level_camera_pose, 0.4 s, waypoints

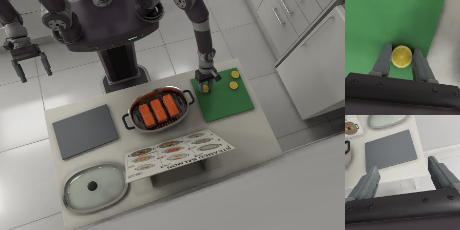R -507 907 461, 27 60 -75, -95 5 -31, 94. L 240 1101 515, 15 92 -36, -92 0 -38, 41. Base. Camera 1128, 6 95 32, 100 -6 0
R373727365527560425405505469094 L560775379515592464408500462041 B500500500

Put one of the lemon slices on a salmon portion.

L559762378515592464408500461039
